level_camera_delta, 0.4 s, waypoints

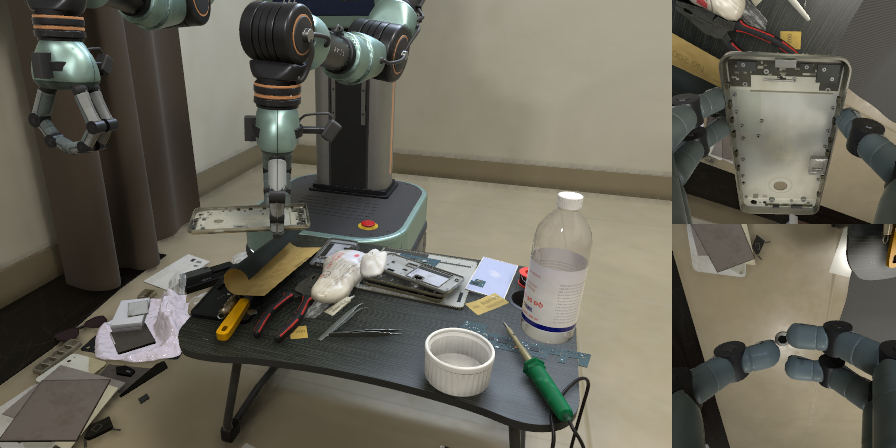R -361 184 697, -4 100 -7, 96 2 -27, 3, tips 0 -11 130, 12 10 131, -12 8 130. L -82 261 669, -5 100 1, 10 2 -99, 76, tips 0 46 145, 12 -47 146, -12 -46 146. Camera 727, 0 38 92, 100 0 0

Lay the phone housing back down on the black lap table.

R499468498504457502498t500502499i500497499m500500500 L607541509497457501485t500484498i500514499m500514499
